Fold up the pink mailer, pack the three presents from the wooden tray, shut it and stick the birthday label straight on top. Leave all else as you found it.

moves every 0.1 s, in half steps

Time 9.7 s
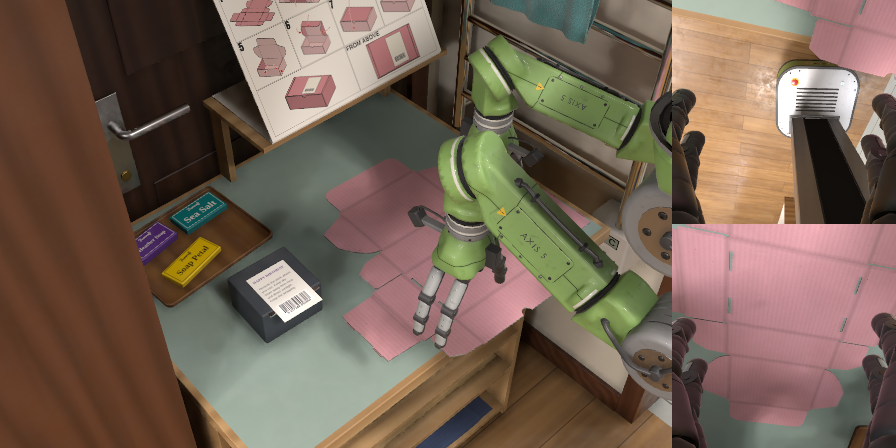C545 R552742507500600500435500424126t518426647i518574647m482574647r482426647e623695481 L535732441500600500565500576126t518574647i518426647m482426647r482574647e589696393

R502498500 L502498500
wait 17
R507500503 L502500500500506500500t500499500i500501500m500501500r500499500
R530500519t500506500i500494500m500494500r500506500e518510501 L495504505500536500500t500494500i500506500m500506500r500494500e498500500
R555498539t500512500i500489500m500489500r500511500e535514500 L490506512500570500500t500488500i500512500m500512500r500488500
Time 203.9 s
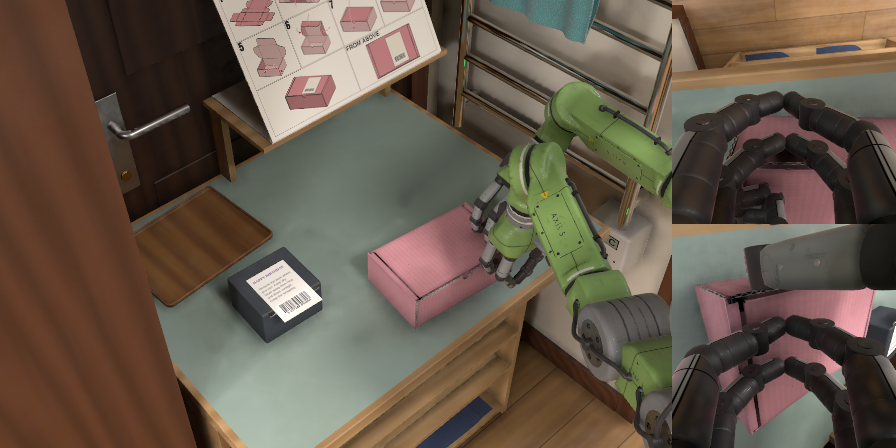C545 R555763505446576465436435458000t518495645i518508646m482506646r482494645e636710466 L562769487494599509416500445000t518506646i518493646m482495645r482508645e580709405

R500500498t500524485i500465476m500464475r500533477 L514474473
R499476496t500524485i500464475m500463474r500533477 L507450456
R500450502t500524485i500463474m500463473r500533476 L497434448m500504499
R509448529504500497500t500524484i500462473m500462472r500535475 L496452462
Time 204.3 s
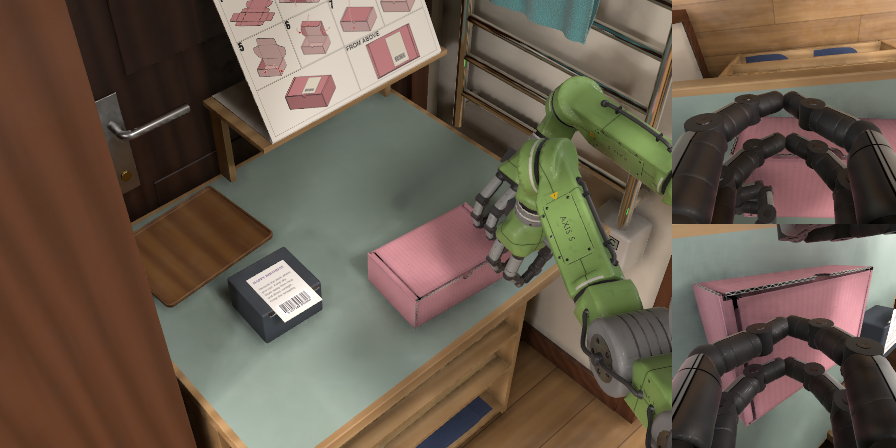C545 R555759506446576465436436458000t518498644i518507646m482505645r482495644e636708466 L563760479494599510416501445000t518506646i518493646m482495646r482508645e582707398

R520462557505500493500t500521487i500465477m500466476r500531479 L499482482498500500500
R526474571505500491500t500514491i500474484m500474484r500523486
R524478571505500493500t500508495i500483491m500483491r500514492
R515484542503500495500t500501499i500493497m500494497r500504498
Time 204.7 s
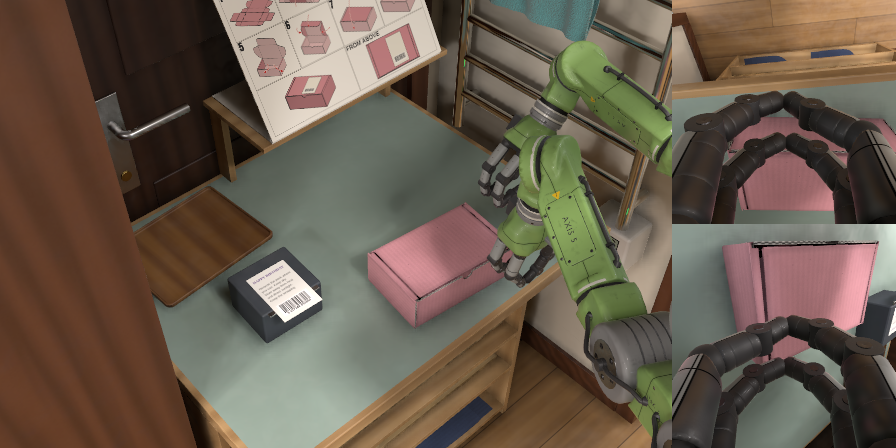C545 R560753518450580467433440456000t518498644i518507646m482505645r482495644e634702475 L563758477494599509416500445000t518506646i518493646m482495646r482508646e582706397

R506492511t500498500i500498499m500498499r500499500
R501496496t500498500m500499499
Ri500498499
hold
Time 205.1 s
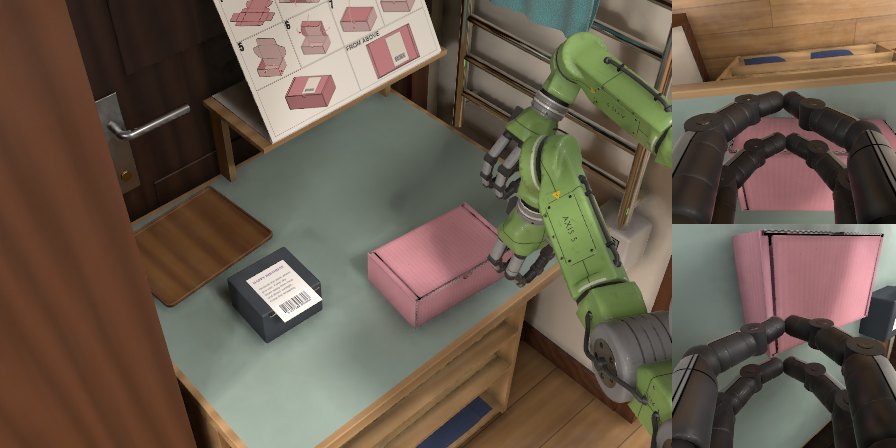C545 R561751521451581468432441456000t518494645i518508646m482506646r482492645e633701476 L563758477494599509416500445000t518506646i518493646m482495646r482508646e582706397

Rt500494501i500504501m500504501r500495501
Rt500496501i500501501m500503501r500497501
R497500496t500498501i500500501m500502501
R499500496t500499501m500500501
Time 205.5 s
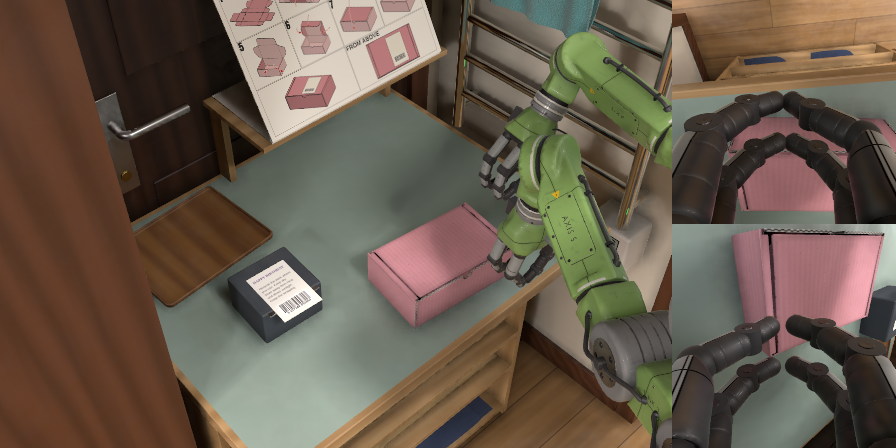C545 R561752521451581468432441456003t518490646i518509647m482508646r482489646e633701476 L563758478494599509416500445000t518506646i518493646m482495646r482508646e582706397

Rt500501500i500497500m500498500r500501500
Rt500502500i500497500r500502500 Lr500496499
Rt500502500m500498500r500497500
Rt500502501i500498500m500498500r500497501 L485488494504492499500t500499499i500502499m500501499r500498499
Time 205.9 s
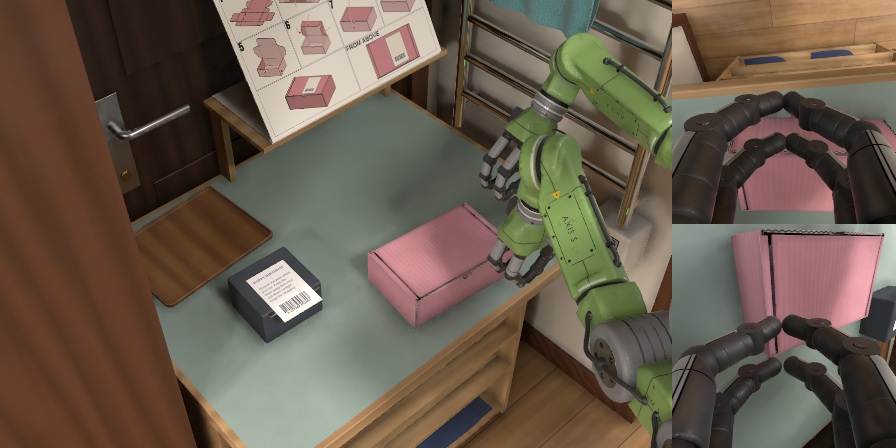C545 R561752521451581468432441456000t518491646i518507647m482507647r482490646e633701476 L563758477494599509416500445000t518506646i518493646m482495646r482508646e582706397

Rt500503501 L459466489511478496500t500507500i500495500m500494500r500505500
Rr500499500 L432462481521464492500t500514501i500487501m500485501r500512501
Rt500505497i500490495m500491496r500509496 L410478473527452491500t500516501i500485501m500483501r500514501
Rt500516490i500474485m500476486r500525487 L397494469531446491500t500510500i500489501m500488501r500510501
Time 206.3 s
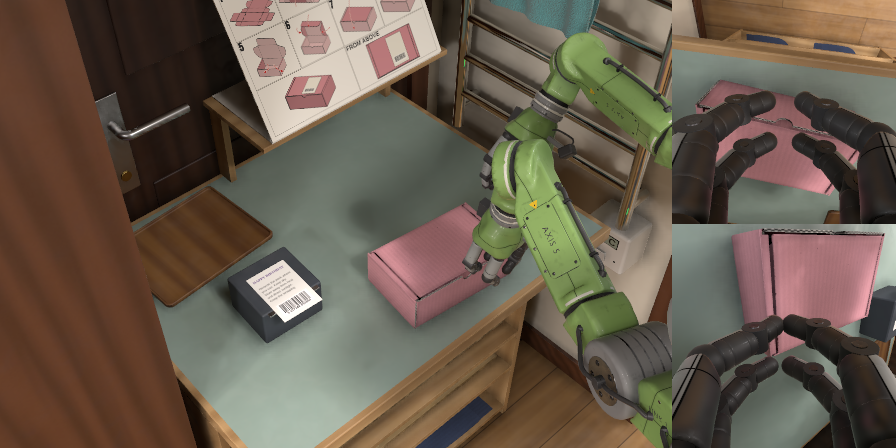C545 R561752521451581468432441456000t518493647i518507648m482505647r482487647e633701476 L553752475495598519429510431013t518515647i518486647m482487646r482515646e579707390

Rt500519489i500470482m500472483r500529485 L393498470531444493500i500495500r500504500
R500498498t500512494i500481490m500484491r500516493 L394498472531444493500i500499500
Rt500504498i500492496m500495497r500505498 L394498474531442493500
Rt500501499i500496498m500499499r500501499 L396498473533442492500t500499500i500501500m500501500
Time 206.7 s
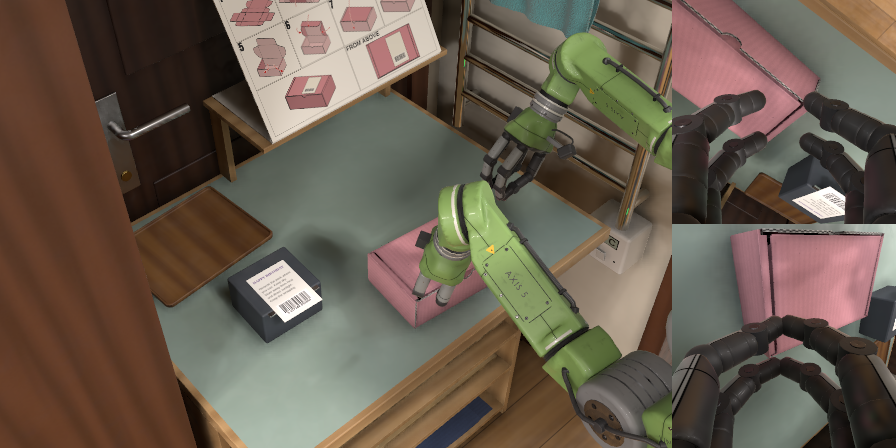C545 R561752521451581468432441456000t518494646i518504646m482502645r482491645e633701476 L526752469489591540469535412027t518522646i518478647m482479647r482521647e577711382

Rt500501499i500497498m500499499r500501499 L398498473533444492500
Rt500501499 L396498471531442493500r500499500
L396498473531442493500t500499500i500501500
L396498473533442492500
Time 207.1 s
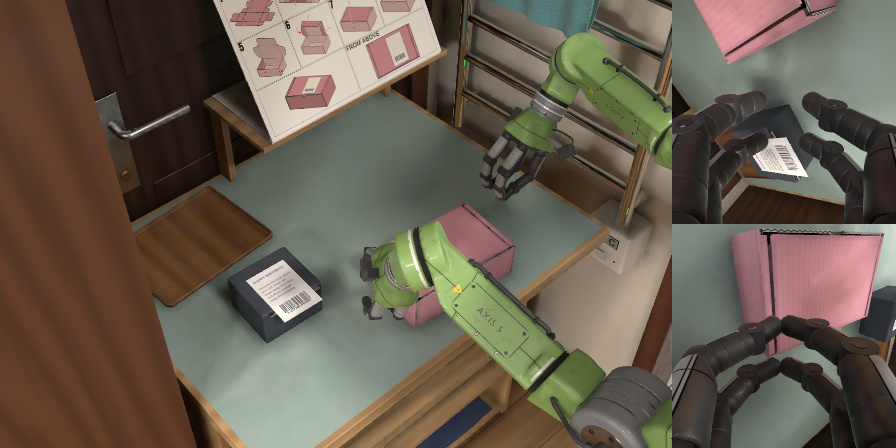C545 R561752521451581468432441456000t518492646i518505646m482503645r482490645e633701476 L506751465477583551505554416025t518521646i518479647m482480647r482521647e574713379

L396498475533442492500
L409498477529448493500
L430498482522460496500
L457500487514474498500
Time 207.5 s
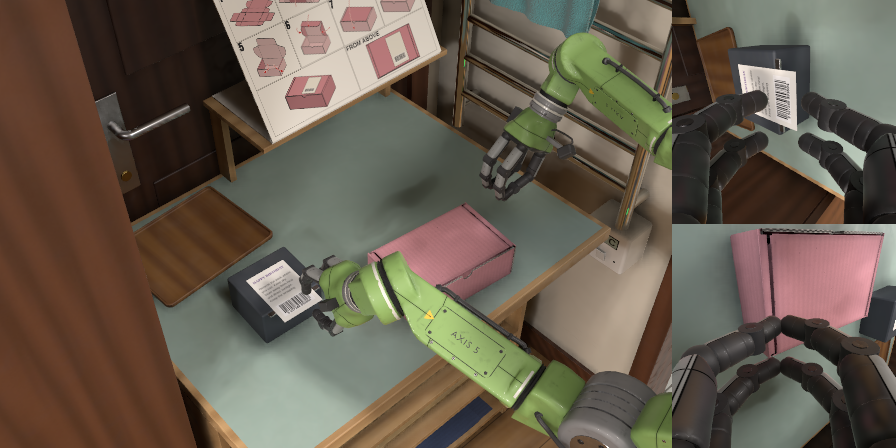C545 R560752521451581468432441456000t518492646i518505646m482503645r482490645e633701476 L483750460459572556540569440024t518520646i518480647m482480647r482520647e571715378

L483498495
Rm500497499
hold
hold
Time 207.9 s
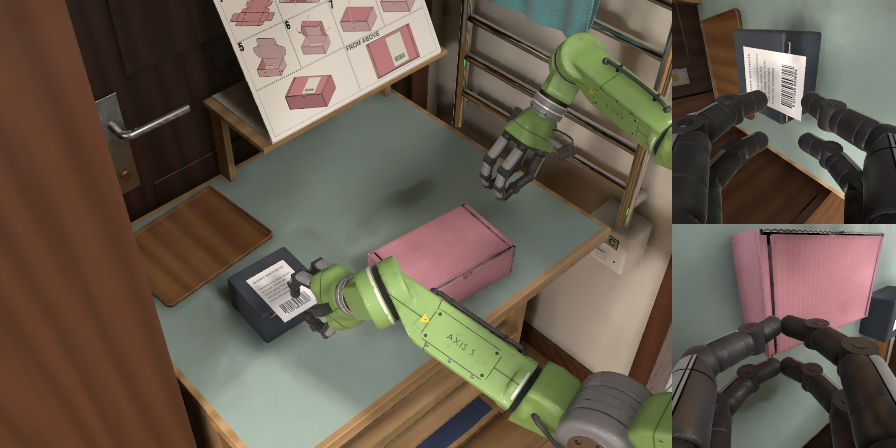C545 R561752521451581468432441456000t518492646i518505646m482503645r482490645e633701476 L481750459457571556543571444024t518520646i518480647m482480647r482520647e570715379

Rr500503500 L502500500
hold
Rt500501500i500502501m500502501r500501501 L502500502
Rr500502501
Rr500503501
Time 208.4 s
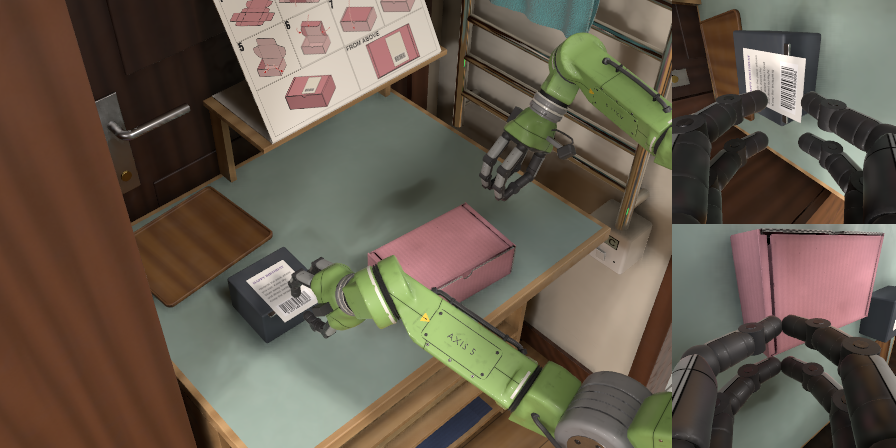C545 R561752521451581468432441456000t518492646i518506646m482504646r482490646e633701476 L481751459457571556543571444024t518520646i518480647m482480647r482520647e570715379

Rr500504500
Rt500498500r500501499
Rt500508495i500485492m500485492r500515492 L504502497502500502500
Rt500519489i500471481m500470481r500529482 L506520497516500511500
Rt500525484i500464472m500463472r500537473 L509538494530500523500
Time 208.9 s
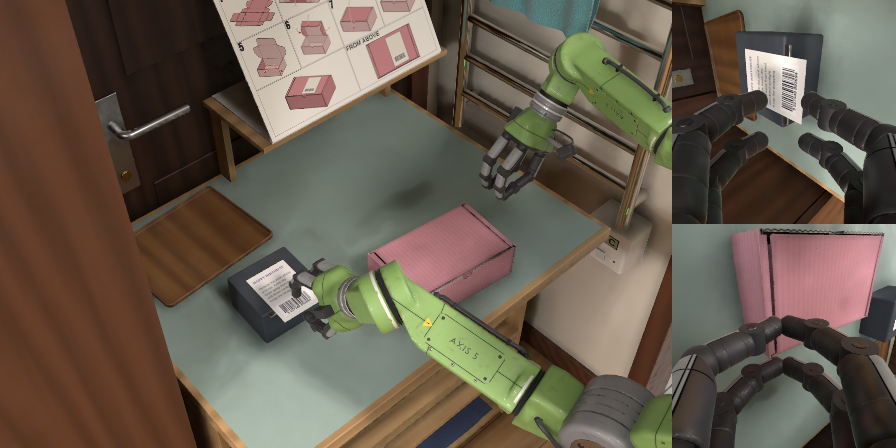C545 R560752521451581468432441456000t518493645i518504645m482504645r482493646e633701476 L481752460455567559541575447024t518520646i518480647m482480647r482520647e572717377

Rt500519489i500472481m500471480r500529481 L510548490538500530500
Rt500511493i500482489m500480488r500520488 L509548492540500530500i500501500m500501500
Rt500504498i500491496m500490495r500510495 L497548507535500526500t500497499i500507498m500506498r500494498
Rt500497500i500501500m500500499r500500499 L481540521526498522500t500499500i500503500m500503500r500498500
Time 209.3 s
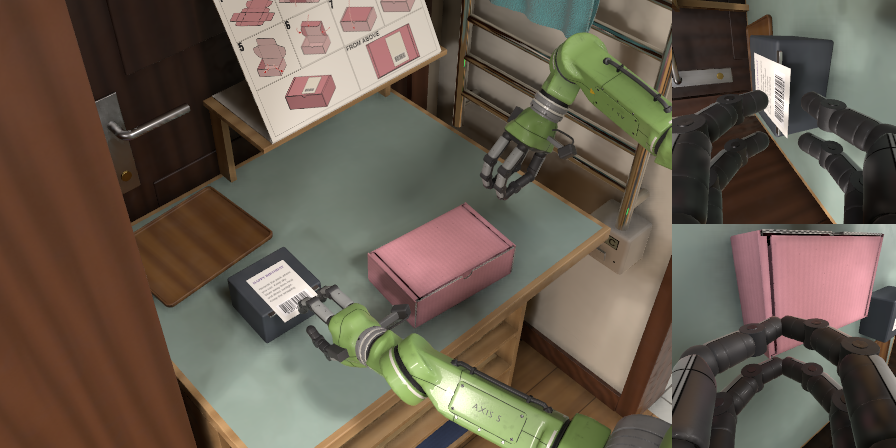C545 R561751521451581468432441456000t518493644i518504645m482503645r482493645e633701476 L482762460445539574524592469022t518519646i518481647m482481647r482519646e580727371

L476524526515498514500t500499500i500503499m500503499r500498499
Rt500498500i500501500m500500499r500501499 L480510524t500496499i500506498m500506498r500494498
Rt500504498i500494497m500493496r500508496 L485502521t500497501i500503501m500504501r500497501
Rt500515492i500479487m500478486r500522487 L489498516t500497501i500503501m500503501
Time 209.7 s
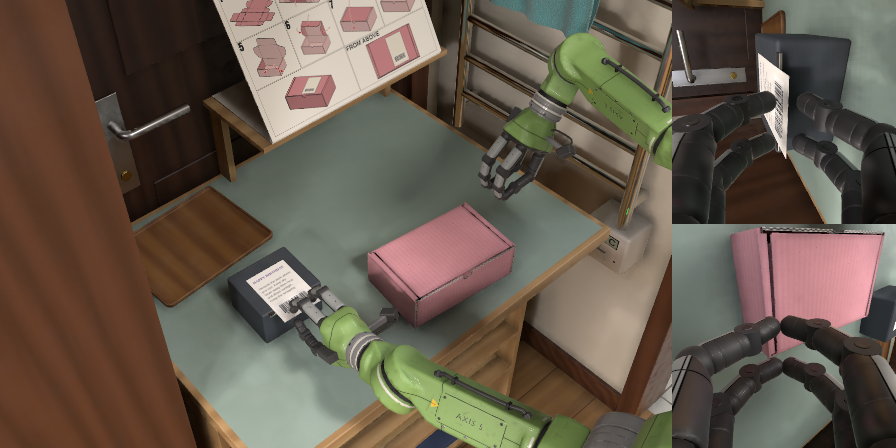C545 R560752521451581468432441456000t518491644i518505645m482505645r482492645e633701476 L477765466442531575519595475013t518516646i518487645m482487645r482514645e575730374

Rt500524485i500468476m500467475r500533476 L494496511t500497501i500502501m500502501r500499502
Rt500517490i500475483m500474482r500526483 L497500505t500495500i500505500m500505500r500496500
Rt500510495i500485491m500484490r500517491 Lt500495500i500505500m500505500r500495500
Rt500502499i500494498m500493497r500507497 Lt500495500i500505500m500505500r500495500
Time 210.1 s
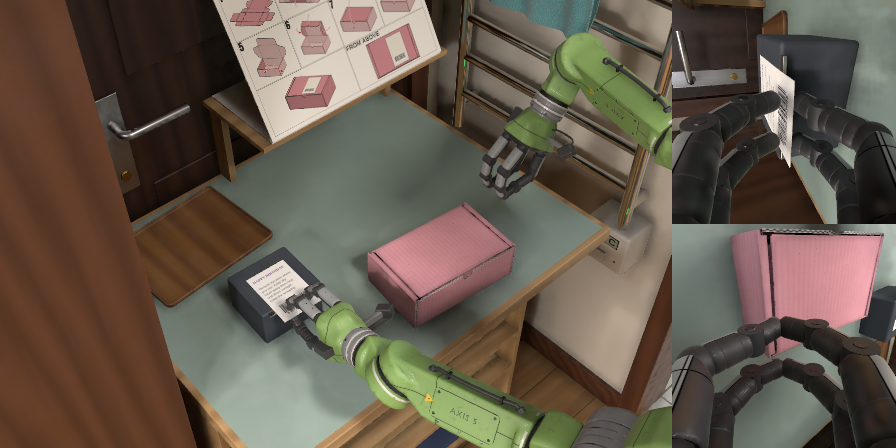C545 R561752521451581468432441456000t518493643i518503643m482503643r482494643e633701476 L476765467442531575518595475007t518512647i518490647m482489646r482512647e574730376

Rt500496501i500504502m500503501r500497501 Lt500495500i500505500m500505500r500495500
Rt500496501 Lt500495500i500504500m500504500r500495500
L504492497t500499499i500502499m500501499r500498499
Rt500504498i500494497m500495497r500505497 L503486495t500496498i500507497m500506497r500494497
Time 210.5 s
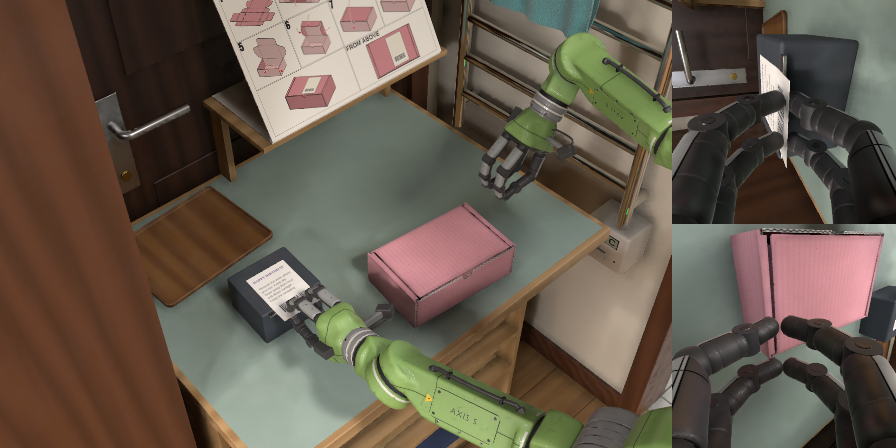C545 R561752521451581468432441456001t518489644i518506645m482506644r482491644e633701476 L476765467442531575519595476000t518508647i518493647m482493647r482508647e574729376

Rt500516492i500478487m500479487r500521488 L507480493t500493496i500512494m500511494r500489494
Rt500525486i500467475m500468476r500533477 L510472488t500491496i500513494m500512494r500486493
Rt500521488i500472480m500472480r500528481 L513458483r500488494
Rt500513493i500480488m500481489r500519489 L516446485
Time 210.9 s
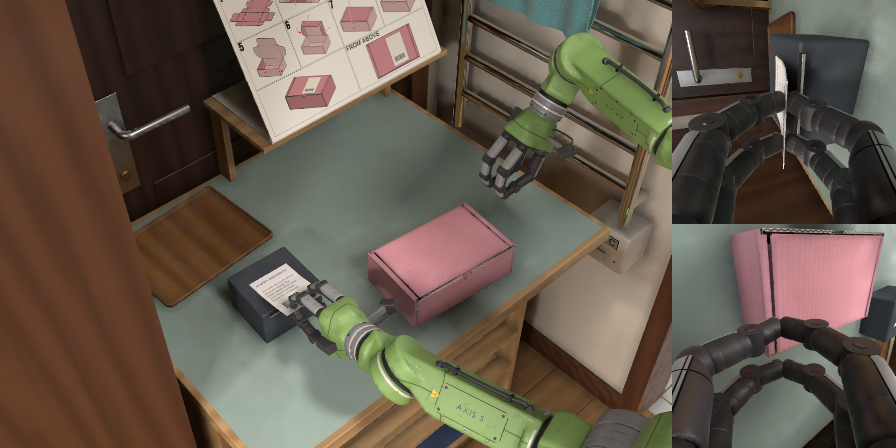C545 R561752521451581468432441456000t518493643i518503643m482503642r482494642e633701476 L477759465442531575519595475000t518507646i518495646m482495646r482507646e576728374

Rt500506497i500489494m500490495r500510495 L526440498
Rt500499500i500499500m500500501r500500501 L541446515
Rt500496501i500504502m500504502r500496502 L564468528502502500500
Rm500504502r500496502 L581488537
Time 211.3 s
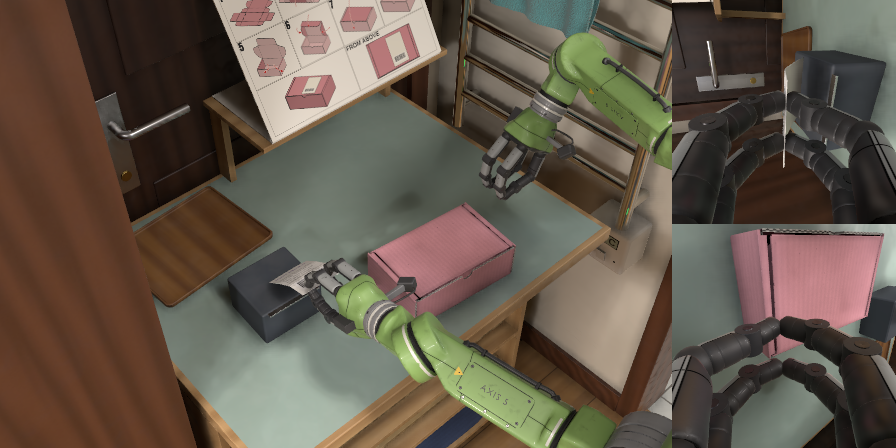C545 R561752521451581468432441456000t518490644i518504644m482505644r482491644e633701476 L486749468442531576519595475000t518507646i518495646m482495645r482507646e582725371

L588500538500504500500
Rt500510496i500486493m500486493r500514493 L590500537
Rt500521489i500472481m500471481r500529482 L592502539
Rt500524486i500467475m500467476r500533476 L590502539502504500500
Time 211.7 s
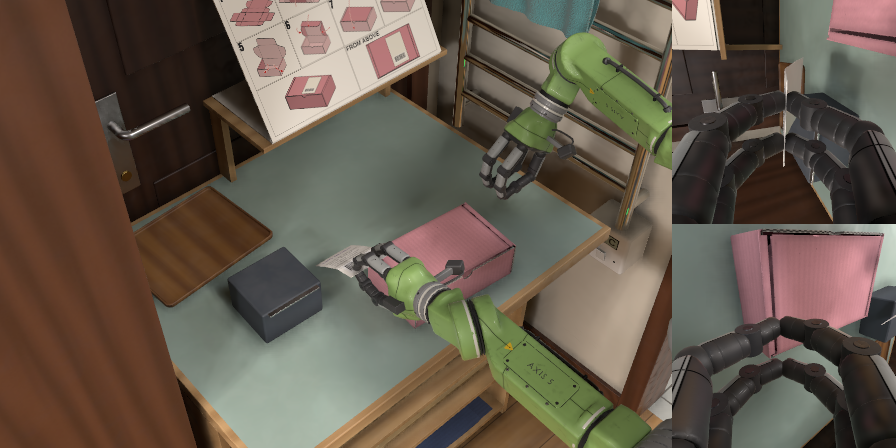C545 R561752521451581468432441456000t518492643i518503644m482504643r482493643e633701476 L503749475443531576519595475000t518507646i518495646m482495645r482507646e587722367

Rt500517491i500476484m500476485r500524485 L590502539
Rt500509495i500485491m500486492r500515492 L590502537500504500500
Rt500502499i500494497m500495498r500505498 L590502537
Rt500496501i500504502m500504502r500496502 L588502538502504500500
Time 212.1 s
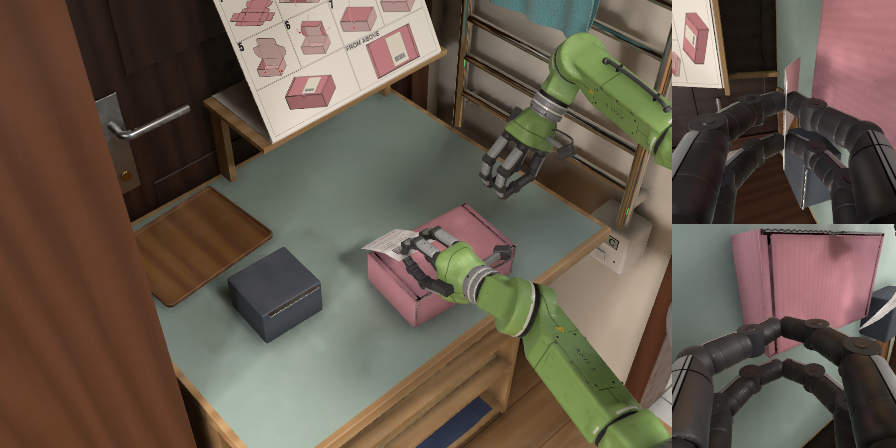C545 R561752521451581468432441456000t518492643i518503644m482504643r482493643e633701476 L525750485445531578518595474000t518507646i518495646m482495645r482507646e589724365

Rt500496501m500504502r500496502 L590500539502504500500
L588502538
Rt500504499i500494498m500494498r500506498 L570502529500502500500
Rt500516493i500478487m500478488r500522488 L550502520
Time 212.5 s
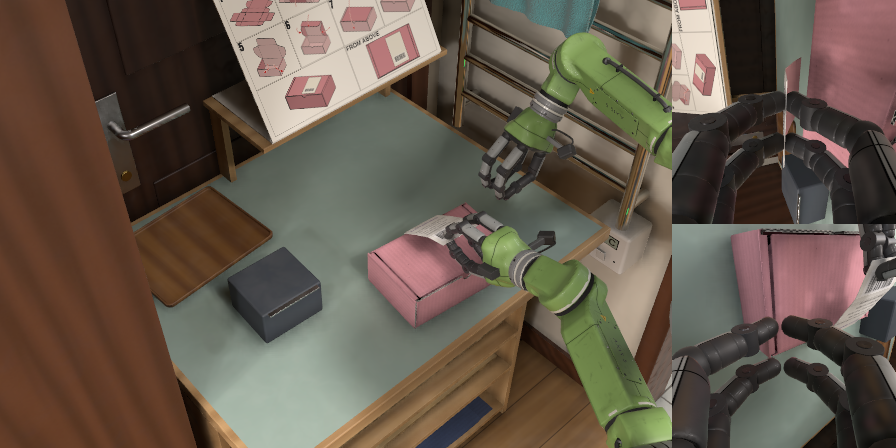C545 R561752521451581468432441456000t518489644i518506645m482506644r482490644e633701476 L542750492446531579517595475000t518507646i518495646m482495645r482507646e588727367

Rt500525486i500466475m500466476r500535477 L528498509
Rt500521488i500471479m500471479r500530480
Rt500513493i500480487m500480487r500521488 L502498498500502500500
Rt500506497i500489494m500489494r500511495 L500500498
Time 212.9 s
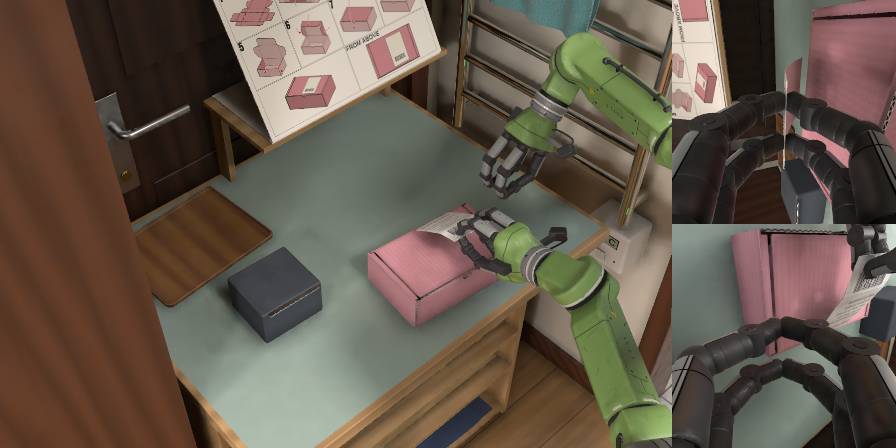C545 R561752521451581468432441456000t518493643i518503644m482503643r482493643e633701476 L546750494447531579517595474000t518507646i518495646m482495645r482507646e588727368

Rt500499500i500499500m500499500r500501500
Rt500496501i500503501m500504501r500497501
Rt500496501i500503501m500503501r500497501
L500498498
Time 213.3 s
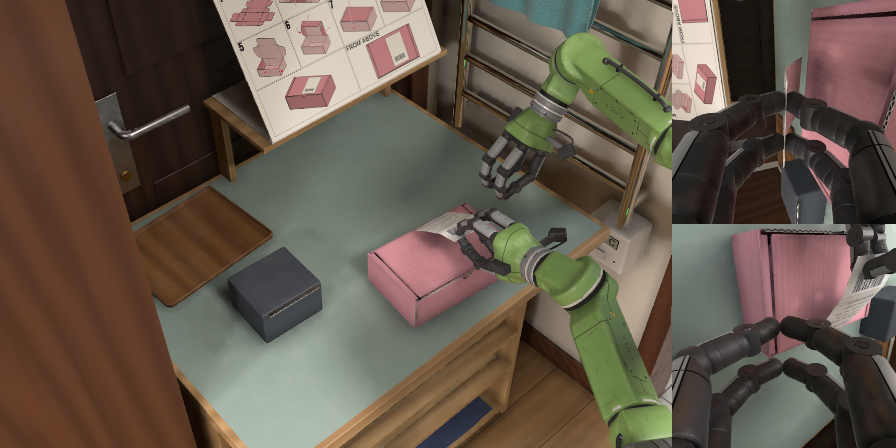C545 R561752521451581468432441456001t518489644i518506645m482507644r482490644e633701476 L546750494447531579517595474000t518507646i518495646m482495645r482507646e588727368

Rt500510496i500487493m500486493r500514493
Rt500521489i500472482m500472482r500528483
Rt500525486i500468476m500467476r500533477
Rt500517490i500476484m500476484r500524485
Rt500509495i500485492m500485492r500515492
Rt500502499i500494498m500495498r500506498
Rt500496501i500504502m500504502r500496502 Lt500492496i500512494m500510496r500490496
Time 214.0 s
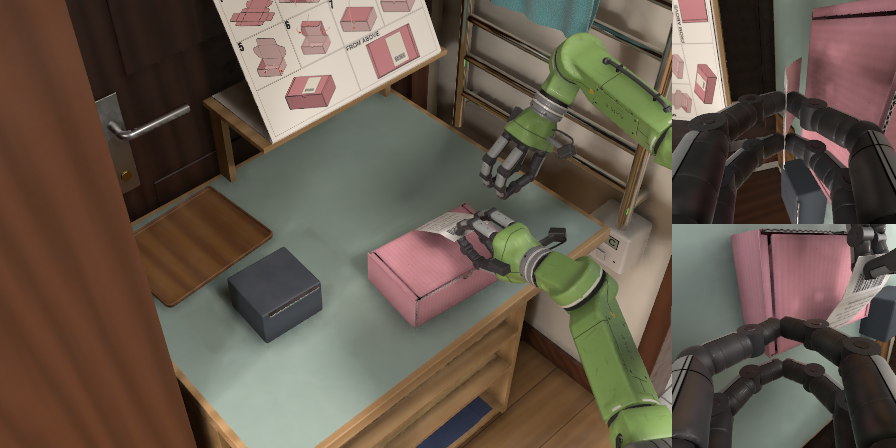C545 R561752521451581468432441456000t518492643i518503643m482504643r482493643e633701476 L546750494447531579517595474000t518507646i518495646m482495645r482507646e588727368

Rt500496501
hold
Rt500506498i500491496m500491496r500509496
Rt500518491i500476485m500476485r500525486
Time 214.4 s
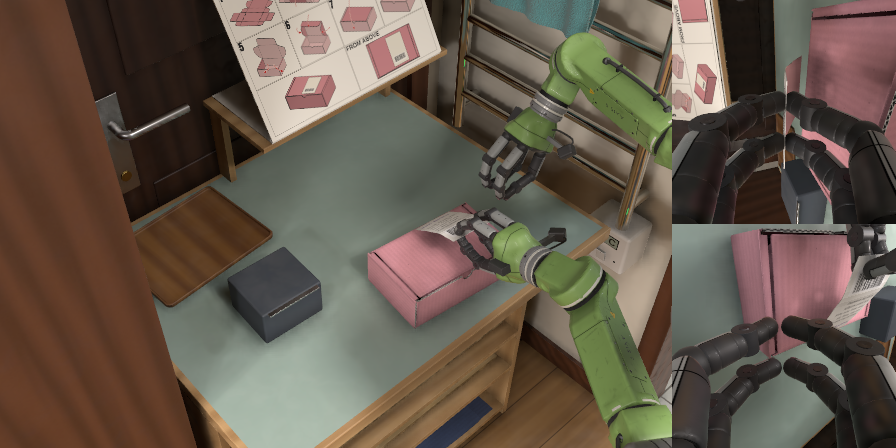C545 R561752521451581468432441456000t518490644i518505644m482506644r482491644e633701476 L546750494447531579517595474000t518507646i518495646m482495646r482507646e588727368

Rt500526485i500466475m500467475r500534476
Rt500520489i500473481m500473481r500528482
Rt500513493i500481489m500481489r500519489
Rt500505497i500490495m500491495r500509495
Rt500498500i500500501m500501500r500499500
Rt500496501i500504502m500504502r500496502
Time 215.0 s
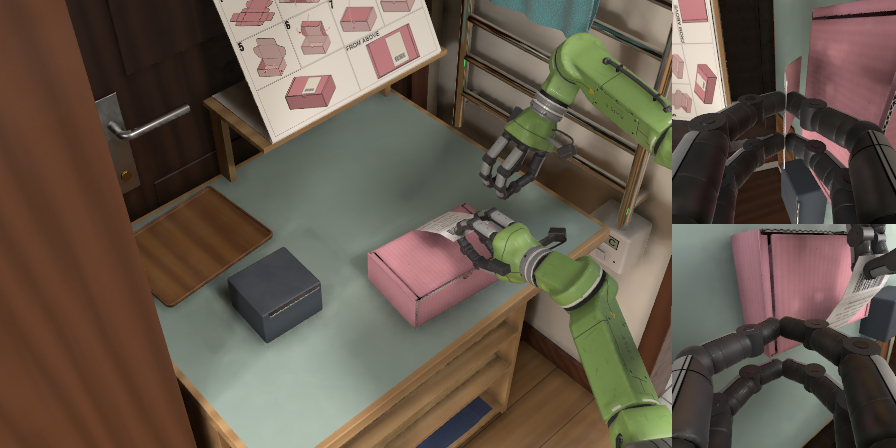C545 R561752521451581468432441456000t518492643i518503643m482504643r482493643e633701476 L546750494447531579517595474000t518507646i518495646m482495646r482507646e588727368

hold
hold
Rt500511495i500485491m500485492r500515492
Rt500522488i500471480m500470480r500530481
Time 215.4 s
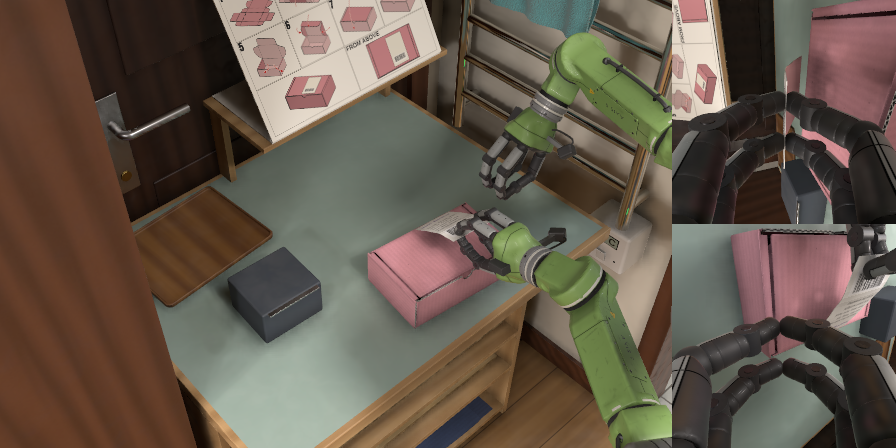C545 R561752521451581468432441456000t518492643i518503643m482504643r482493643e633701476 L546750494447531579517595474000t518507646i518495646m482495646r482507646e588727368

Rt500524486i500468476m500467476r500533477
Rt500516491i500477485m500477485r500524486
Rt500509496i500486493m500486493r500514493
Rt500502499i500495498m500496498r500505498
Rt500496502i500504502m500504502r500496502
Rt500496501m500504502
hold
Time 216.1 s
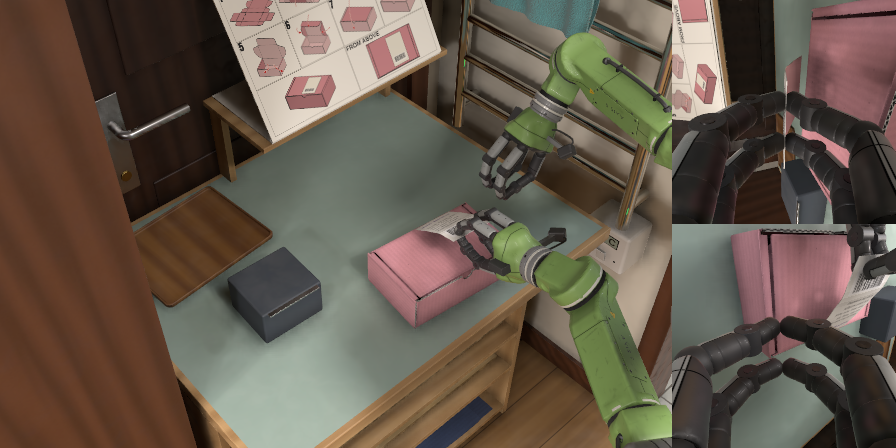C545 R561752521451581468432441456000t518490644i518505644m482505644r482491644e633701476 L546750494447531579517595474000t518507646i518495646m482495646r482507646e588727368

Rt500505498i500493497m500493497r500508497
Rt500517492i500477486m500477486r500524487
Rt500526485i500466475m500466475r500535476
Rt500521488i500472480m500471480r500529481
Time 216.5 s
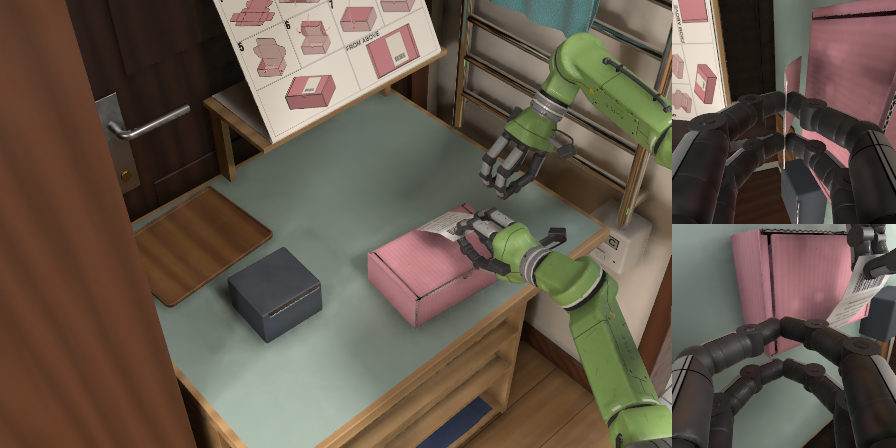C545 R561752521451581468432441456000t518492643i518503643m482504643r482493643e633701476 L546750494447531579517595474000t518507646i518495646m482495646r482507646e588727368

Rt500513493i500480488m500480488r500520488
Rt501506497i500489495m500489495r500511495
Rt501499500i500499500m500499500r500501500
Rt500496501i500504502m500503502r500496502
Rm500503501
Rt500499500i500501500m500501500r500499500
Rt500512495i500484491m500483491r500517491
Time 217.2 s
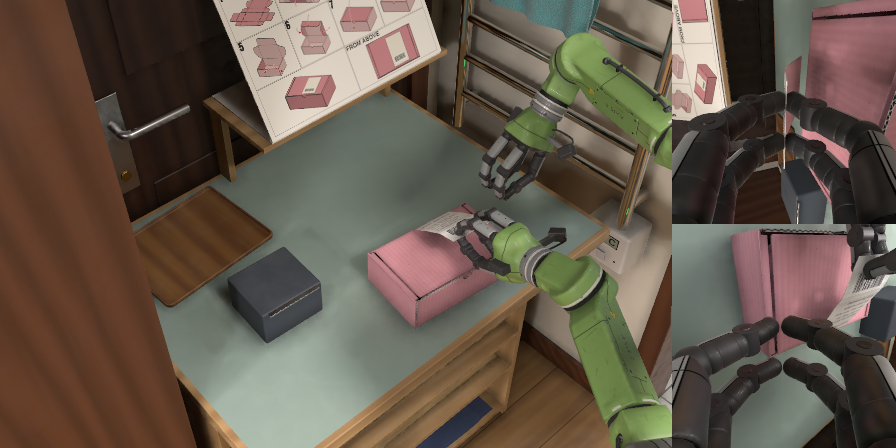C545 R561752521451581468432441456001t518489644i518506645m482507644r482490645e633701476 L546750494447531579517595474000t518507646i518495646m482495646r482507646e588727368

Rt500522488i500470479m500470479r500531480
Rt500523486i500469477m500468477r500532478
Rt500515491i500478486m500478485r500523486
Rt500508496i500487493m500487493r500514493
Rt500501500i500497499m500497499r500504499
Rt500495502i500504503m500504502r500496502
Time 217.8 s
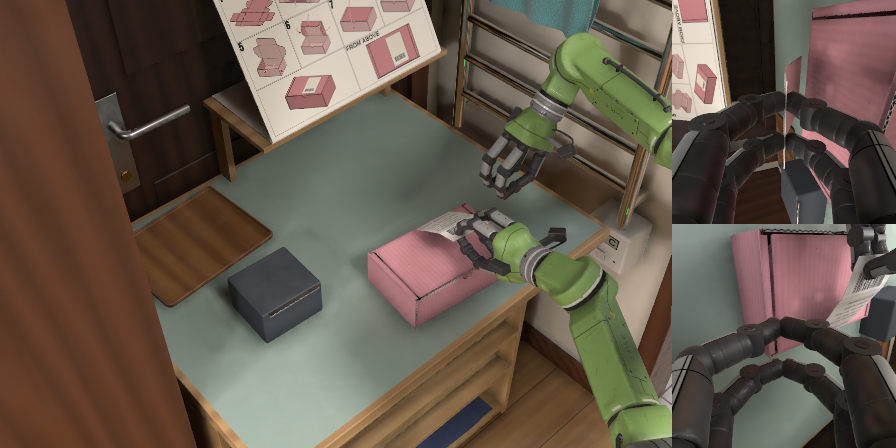C545 R561752521451581468432441456000t518492643i518503643m482504643r482493643e633701476 L546750494447531579517595474000t518507646i518495646m482495646r482507646e588727368

Rt500496501i500504502
hold
Rt500507497i500491495m500491495r500509495 Li500513493m500509496r500489495
Rt500518491i500475485m500475485r500525486
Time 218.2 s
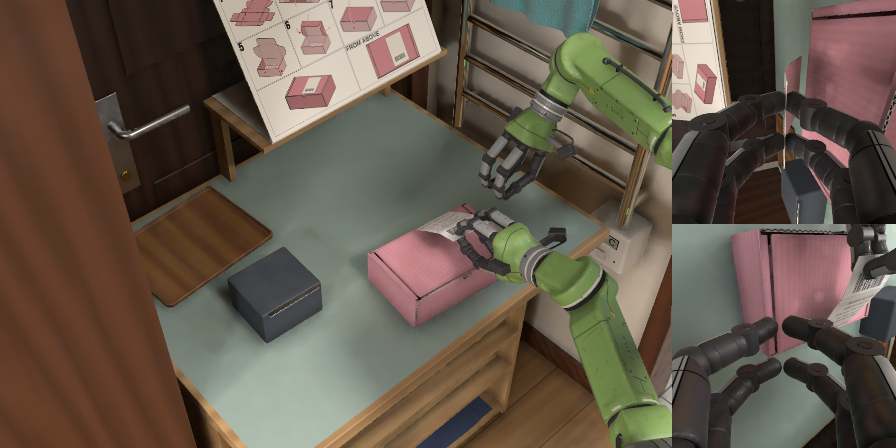C545 R561752521451581468432441456000t518490644i518506644m482506644r482491644e633701476 L546750494447531579517595474000t518507646i518495646m482495646r482507646e588727368

Rt500526485i500466475m500467475r500534476
Rt500519489i500473482m500474482r500527482
Rt500512494i500482490m500483490r500518490
Rt500505498i500491496m500492496r500509496
Rt500498501i500501501m500502501r500499501
Rt500496501i500504502m500504502r500496502
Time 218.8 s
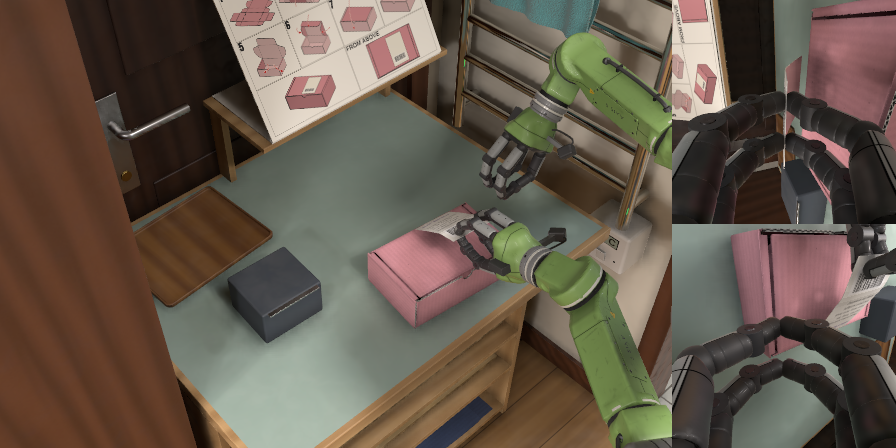C545 R561752521451581468432441456000t518492644i518504644m482504643r482493643e633701476 L546750494447531579517595474000t518507646i518495646m482495646r482507646e588727368

hold
Rt500499500i500501500m500501500r500499500
Rt500512494i500483490m500483491r500517491
Rt500523488i500469479m500469480r500531480 L500504498t500487493i500519489m500517492r500482491
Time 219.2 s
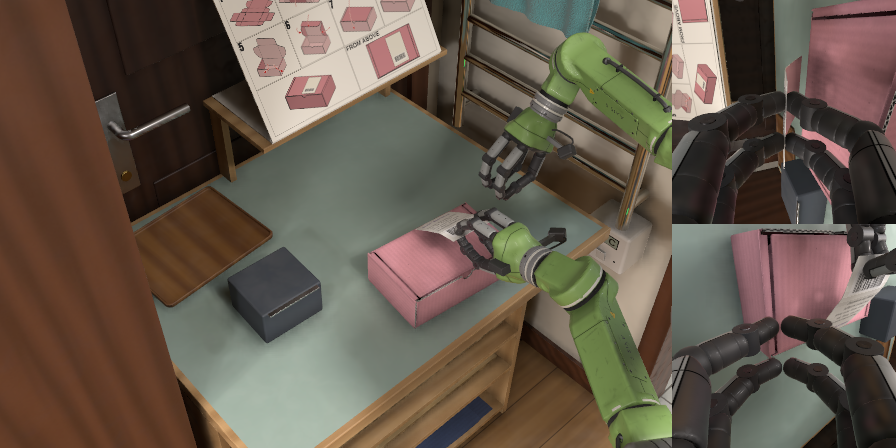C545 R561752521451581468432441456000t518491644i518504644m482505643r482492643e633701476 L546750494447531579517595474000t518507646i518495646m482495646r482507646e588727368

Rt500523487i500470478m500469479r500531479 L500518498t500478487i500531479m500529482r500470481
R485502493t500515492i500479487m500479487r500522487 L500528498498500498500t500474483i500536473m500534476r500464475
R444512483500498500500t500507496i500488494m500488494r500513494 L501526496493500493500i500536472
R412520471t500500499i500498499m500498499r500503499 L503520493486500490500m500534476r500465475
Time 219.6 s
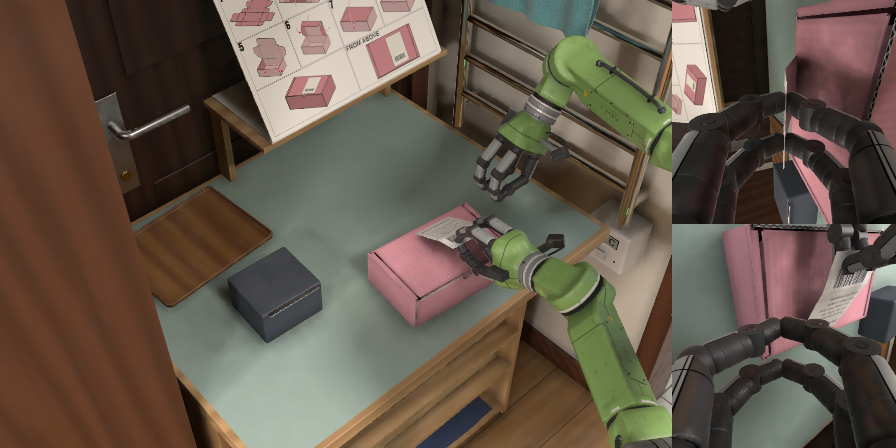C545 R558752520451581468432441456000t518493643i518503643m482503642r482493643e630700477 L546755494448532579518595473000t518505645i518496645m482496645r482506646e588727368

R403522454t500496501i500504502m500504502r500496502 L503518491480500487500i500536473
R414520446m500504502 L503512493477500484500
R435516452 L503506495475500482500
R460518466t500508497i500490495m500490495r500511495 L504502497477500486500
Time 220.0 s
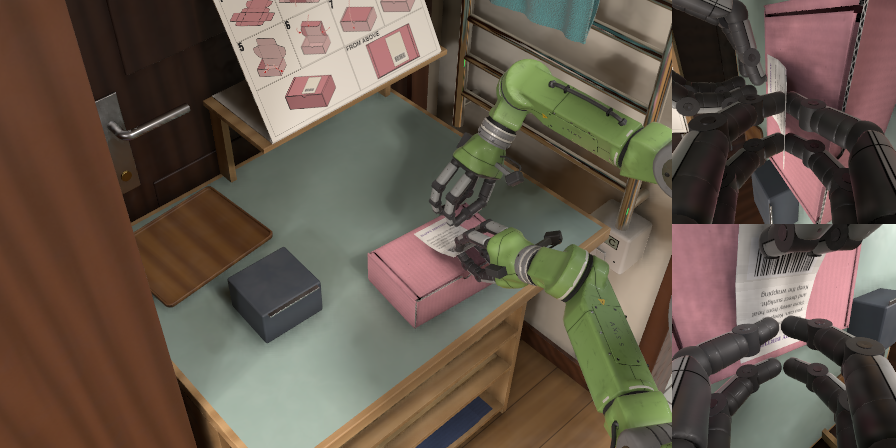C545 R537758510452581467433441455001t518489644i518506645m482507644r482490645e621700475 L546759493452551571529586457000t518505645i518496645m482496645r482506646e587724371

R483526485t500519491i500474484m500474484r500526485 L504498499486500492500
R497534496t500524485i500467475m500467475r500534476
R500532500t500518489i500474482m500474482r500526483
R502526498t500511494i500483490m500483490r500517490 Lt500484491i500524486m500522487r500477487
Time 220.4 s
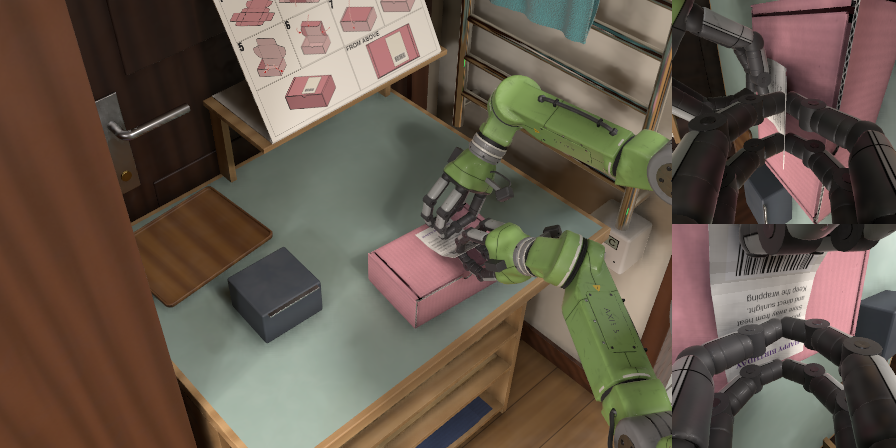C545 R535763509451581467433441455000t518494642i518503643m482503642r482494643e619701475 L546759493454557568532582452000t518505645i518496645m482496645r482506646e587722373

R505530495t500515492i500476484m500476485r500524485 L500496500t500497498i500505498m500504498r500496498
R505534495t501521487i500468477m500468477r500530479 L498496500t500501500i500499500m500499500r500501500
R505532493t501522488m500466477r500530480 L496494501t500501500i500499500m500499500r500501500
R504532489i500466476m500464476 L496494503t500501500i500498500m500498500r500501500
